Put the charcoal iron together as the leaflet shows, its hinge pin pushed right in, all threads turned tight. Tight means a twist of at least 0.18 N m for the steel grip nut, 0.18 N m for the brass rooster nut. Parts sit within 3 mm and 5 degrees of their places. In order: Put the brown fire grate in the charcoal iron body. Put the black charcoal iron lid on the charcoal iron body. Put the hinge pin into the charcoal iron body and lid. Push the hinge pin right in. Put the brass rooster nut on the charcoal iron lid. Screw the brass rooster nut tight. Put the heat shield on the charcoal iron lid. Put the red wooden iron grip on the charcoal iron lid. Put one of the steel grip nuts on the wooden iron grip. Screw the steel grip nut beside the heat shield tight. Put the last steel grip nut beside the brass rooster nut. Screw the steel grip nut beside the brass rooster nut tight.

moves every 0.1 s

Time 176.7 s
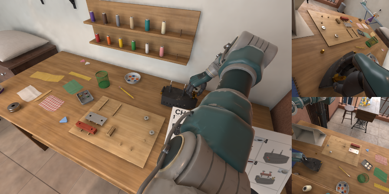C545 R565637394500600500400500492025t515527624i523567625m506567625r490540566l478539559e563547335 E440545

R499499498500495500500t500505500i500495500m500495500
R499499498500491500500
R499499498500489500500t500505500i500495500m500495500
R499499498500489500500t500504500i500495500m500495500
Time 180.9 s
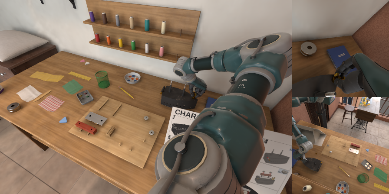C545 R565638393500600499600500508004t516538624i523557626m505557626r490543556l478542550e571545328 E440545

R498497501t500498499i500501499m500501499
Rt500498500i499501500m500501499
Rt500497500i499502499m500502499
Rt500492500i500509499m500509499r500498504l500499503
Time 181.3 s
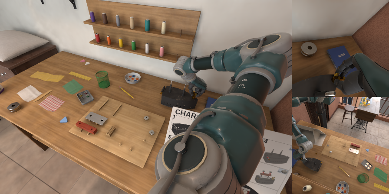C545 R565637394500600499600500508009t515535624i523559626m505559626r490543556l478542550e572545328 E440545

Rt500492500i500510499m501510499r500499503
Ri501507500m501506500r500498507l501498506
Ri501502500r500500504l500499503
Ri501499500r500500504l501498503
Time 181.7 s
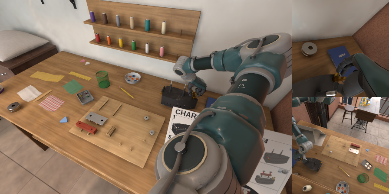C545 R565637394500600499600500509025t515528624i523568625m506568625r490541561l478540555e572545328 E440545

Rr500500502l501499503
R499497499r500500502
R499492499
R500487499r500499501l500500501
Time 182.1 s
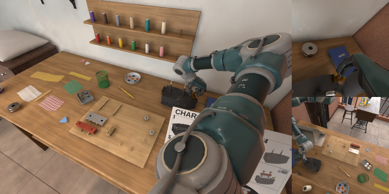C545 R564636394500600499600500509025t515527624i524567625m506567625r490541565l479539559e572545328 E440545

R500484498r500499501e505500495
R500484499
R501485501r500500501
R501489503500488500500
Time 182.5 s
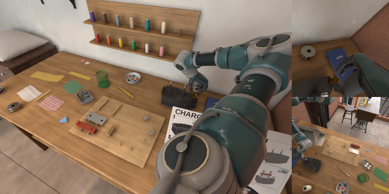C545 R565630395500600500600500509025t515527624i524567625m506567625r490540566l479539559e574544326 E440545

R501495502500468500500
R501498499500451501500
R500499497500445501500
R500499498500443501500e518483470
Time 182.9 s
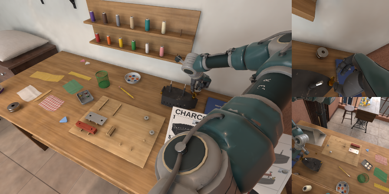C545 R565628396500600499579501561025t515527624i524567625m506567625r490541566l479539559e580537317 E440545

R499501499500443501500
R499501499500451501500
R499500498500465501500
R499499499500477501500
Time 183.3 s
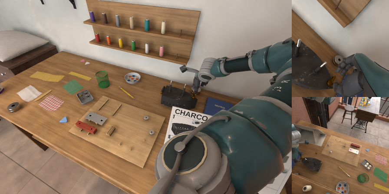C545 R565629396500600499529501596025t515527624i524567625m506567625r490541566l479539559e584531309 E440545

R499500499500481501500
R499500499500482500500
R499500498500482500500e493493506
R499499499500482500500e503505499
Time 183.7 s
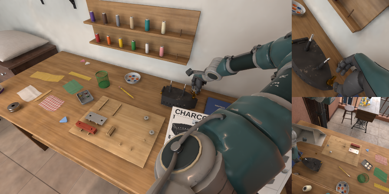C545 R565628396500600499499501600025t515527624i524567625m506567625r490541566l479539559e582527309 E440545

R500499500500481500500
R498500499500480501500
R497500498500480501500
R497499498500480501500
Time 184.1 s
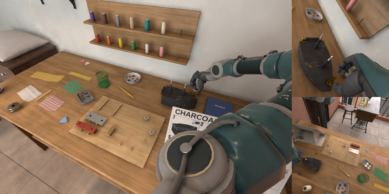C545 R565628396500600500473500596025t515527624i524567625m506567625r490541566l479539559e589538303 E440545

R498499499500480500500
R498499500500476500500
R498499500500467500500
R498499500500459500500
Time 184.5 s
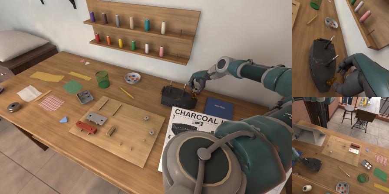C545 R565628396500600500442500582025t515527624i524567625m506567625r490541566l479539559e593555300 E440545

R498499500500451500500
R499499500500446500500
R499499500500444501500
R499499499500446500500
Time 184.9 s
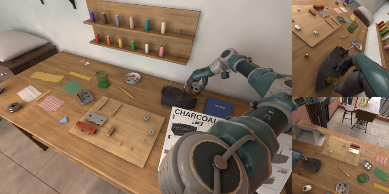C545 R565629396500600500406500533025t515527624i524567625m506567625r490541566l479539559e585566313 E440545

R497502495500463500500
R497506491
R499513490499497499500
R500517493
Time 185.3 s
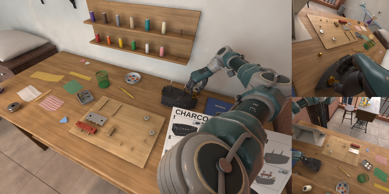C545 R565631394499600500400499492025t515527624i524567625m506567625r490541566l479539559e580567320 E440545

R499516498
R498512499
R498506499
hold
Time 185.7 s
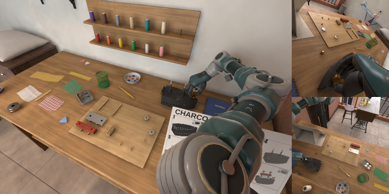C545 R564637393500600500400500492025t515527624i524567625m506567625r490541566l479539559e578569321 E440545

hold
R501500497500502500500t500501500i500499500m501498500
R503501497500504500500t500504501i500496501m501495500
R502501497500504500500m500495500
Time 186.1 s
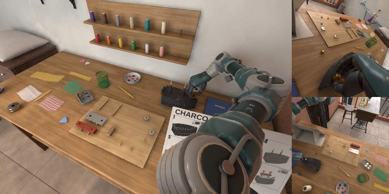C545 R565637393500600500400500494022t515528624i524566625m507565625r490541566l479539559e579569320 E440545

Rt500504500i500495500m500495500
Rt500506500i500493500m500495500
Rt500506500i500493500m500495500
R499499498i500494500m500494500
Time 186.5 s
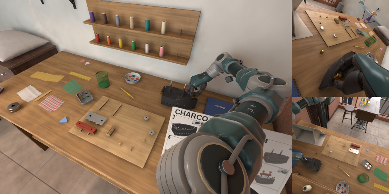C545 R565637393500600500400500496009t515535625i524558626m507559626r490541566l479539559e579569320 E440545

Rt500506500i499493500m500494500
Rt500506499i499498499m500499499
Rt500506498i499496498m499497498
Rt501514494i498492496m499493496r500500498l500501498
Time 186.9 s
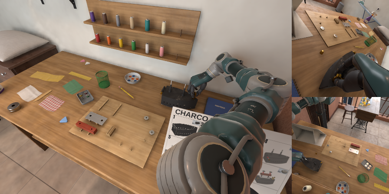C545 R566637393500600500400500496005t515537625i524557626m506557626r490541566l479539559e580569320 E440545

Rt502521491i497487495m499488494r500500497l501500497
Rt502522491i497486495m499487494l501500497
R499499498500502500500m499488494r500500497l501501497
R499499498500513500500r500500497l500500498
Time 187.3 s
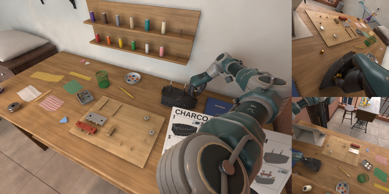C545 R565638393499600500400499497002t515538624i524555626m506556625r490540563l479539556e580569320 E440545

R499499498500524499500t503522491l500500498
R499499498501531499500i497488495r500500497l500500498
R498499498501532499500
R498499498500533500500e516491475
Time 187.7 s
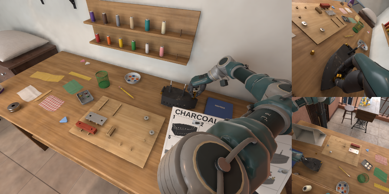C545 R565637393500600500406500534002t514538624i523555626m506556625r491540559l479540553e587568309 E440545

R499499499500533500500r500501498l500501498
R499500499500533500500
R499500498501533500500
R499500498500533499500r499501498l500501499
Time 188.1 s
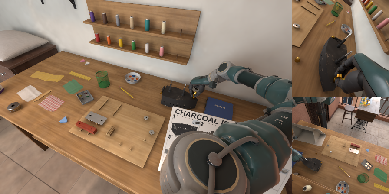C545 R565637393500600500430500572002t514538624i523555626m505556625r491541557l479541551e592561301 E440545

R499500498500531499500
R499500498500520500500
hold
R499500497500502500500
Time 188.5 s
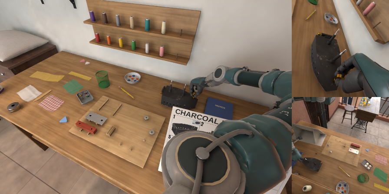C545 R565637394499600500453499588002t514538624i523555626m505557625r490542556l478541551e593551301 E440545

hold
hold
hold
hold
R500500498e501512500
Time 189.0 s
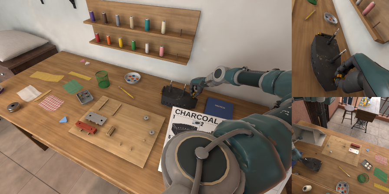C545 R565637393499600501454499589002t514538624i523555626m505557625r490542556l478541551e592551301 E440545

Re503520496
hold
hold
hold
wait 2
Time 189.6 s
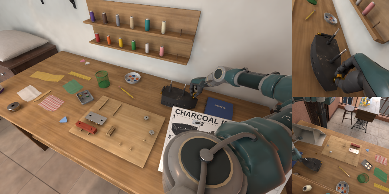C545 R565637394499600500454499589002t514538624i523555626m505557625r490542556l478541551e593555299 E440545

R500500498499508499500
R500500498499515499500
R500500498500517499500
R501500498500516499500
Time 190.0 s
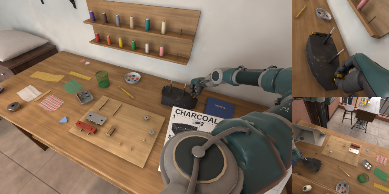C545 R565637394499600500468500595002t514538624i523555626m506557625r490542556l478541551e591546302 E440545

R501500498500515499500
R501500498499514499500
R501501497499513499500
R501501497500513499500e495496506
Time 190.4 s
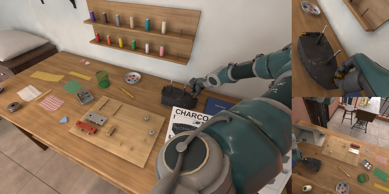C545 R565637394499600500486500599003t515538624i523555626m506557625r490542556l478541551e584533310 E440545

R501500497500517499500
R501500498500522500500
R501500498500530500500
R501499498500536499500
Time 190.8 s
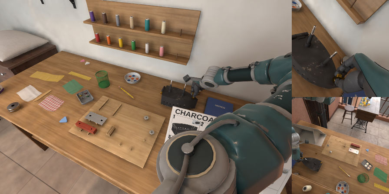C545 R564637394499600500509500600002t515538624i523555626m506557625r490542556l478541551e588540306 E440545

R501499499500540498500
R502499499500541499500
R502499499500545499500
R502499499499548499500e482516530
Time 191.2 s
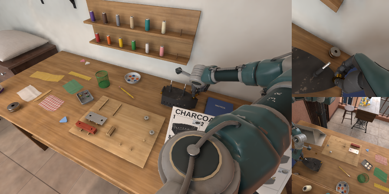C545 R565637394498600500566501575003t515538624i523555626m506556625r490542556l478541551e586546312 E440545

R502498499499550499500
R501498498499548499500
R501498498500538499500
R501498498500526499500
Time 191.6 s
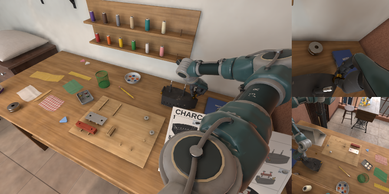C545 R565637394498600500598502520003t515538624i523555626m506556625r490542556l478541551e578551322 E440545

R501498497500513500500
hold
hold
Rt502517494i499491496m500492496r500501500
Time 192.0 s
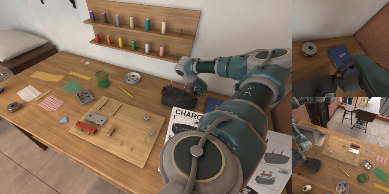C545 R565637394498600500600502508003t515538625i524555626m506556625r490542556l478541551e576552324 E440545

Rt501506498i500497499m500497499
R501498498500500500500t500499500i500501500m500501500r500499500
Rt500499500i499501500r500499500
Rt499499500i499502500m500502500
Rt499499499i499503500m500503500
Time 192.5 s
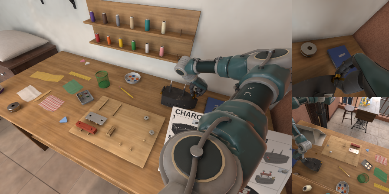C545 R566637394498600500600502508007t515535625i523556626m506557625r490542556l478541551e576552325 E440545

Rt499496499i500507500m500506500r500500501l500499501
Rt500491499i500510500m500509500r500499502l501497503
Ri501508500m500507500r500499506l500498505
Rt500495500r500499504
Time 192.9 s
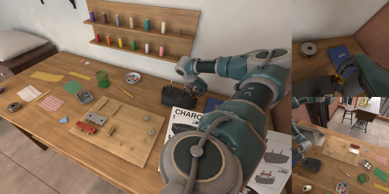C545 R566637394498600500600502508023t515527624i523566626m506566625r490540559l479539554e576552325 E440545

Rr500500503l500500502
Rt500501501r500500502l500501503
Rr500500502
Rt500501500r500500502
R499499499r500500502l501500501
